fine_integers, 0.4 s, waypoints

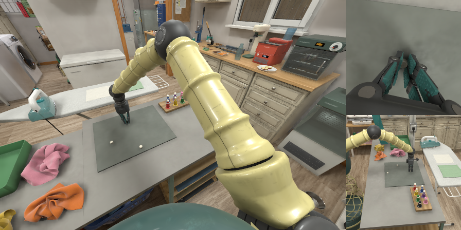R 850 35 30, 1 0 -100, -5 -100 0, 14. Base. Camera 129 -31 626, 71 -28 -65, -37 -93 0
85034,3537,3038,31401,-826,107,1358,0,0,0

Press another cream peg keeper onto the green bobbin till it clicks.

85313,1428,5447,31402,-828,90,0,-3,2,1
